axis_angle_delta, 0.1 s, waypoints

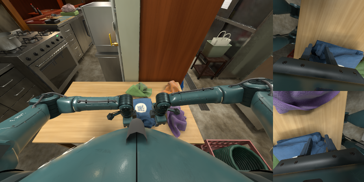R 338 -118 867, -1 0 -100, -99 -11 1, 42. L 329 46 869, 0 0 -100, 99 10 0, 42. Base. Head 0 49. Camera 108 0 1407, 66 0 -75, 0 -100 0

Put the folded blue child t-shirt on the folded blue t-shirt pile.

right position: 0.0 -0.1 2.3; rotation: -0.19 -0.45 -0.87 0.2
left position: 0.0 0.2 2.5; rotation: -0.40 0.53 0.75 0.3
base: 0.0 0.0 0.0
head: 0.8 -0.2
